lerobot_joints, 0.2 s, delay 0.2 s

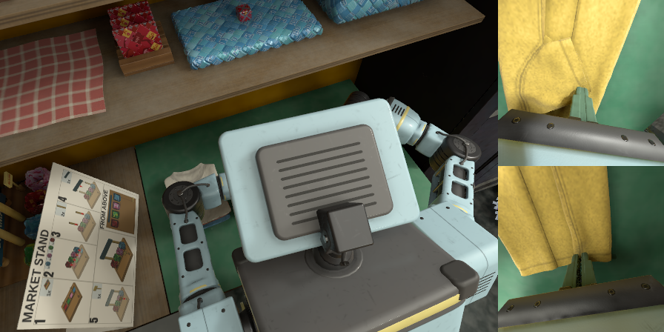R joints 97 54 -70 93 77 -92 -67, 545 -347 23, 1 0 -100, 97 23 1, 5. L joints 112 4 -94 99 -98 87 19, 398 -65 23, 0 0 -100, -97 -22 0, 0. Torso joints 369. Base. Camera 28 174 980, 50 -15 -86, -35 -94 -4
{"right_j1.pos": 97.4, "right_j2.pos": 53.8, "right_j3.pos": -69.9, "right_j4.pos": 92.7, "right_j5.pos": 76.6, "right_j6.pos": -92.0, "right_j7.pos": -67.1, "right_grip.pos": 4, "left_j1.pos": 112.2, "left_j2.pos": 3.6, "left_j3.pos": -94.1, "left_j4.pos": 99.4, "left_j5.pos": -98.4, "left_j6.pos": 86.8, "left_j7.pos": 19.3, "left_grip.pos": 0, "t1.pos": 368.5, "forward.pos": 0.0, "left.pos": 0.0, "turn_left.pos": 0.0}

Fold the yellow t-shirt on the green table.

{"right_j1.pos": 96.6, "right_j2.pos": 54.2, "right_j3.pos": -70.2, "right_j4.pos": 93.3, "right_j5.pos": 76.2, "right_j6.pos": -91.4, "right_j7.pos": -66.9, "right_grip.pos": 6, "left_j1.pos": 111.5, "left_j2.pos": 3.1, "left_j3.pos": -94.6, "left_j4.pos": 99.2, "left_j5.pos": -98.7, "left_j6.pos": 86.5, "left_j7.pos": 19.7, "left_grip.pos": 6, "t1.pos": 368.4, "forward.pos": 0.0, "left.pos": 0.1, "turn_left.pos": 0.0}
